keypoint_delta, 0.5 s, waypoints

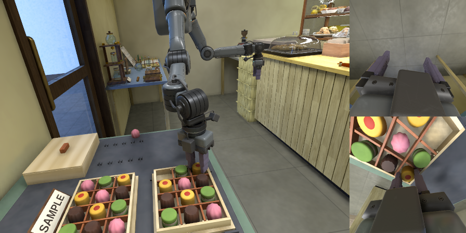R 40 397 537, 4 100 5, -79 0 62, 35. L 581 379 1551, 0 100 0, -14 0 -99, 94. Base. Camera 1369, -3 39 92, 100 8 0

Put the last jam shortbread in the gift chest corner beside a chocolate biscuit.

R501502499510500493490500509 L500500500 B500500500
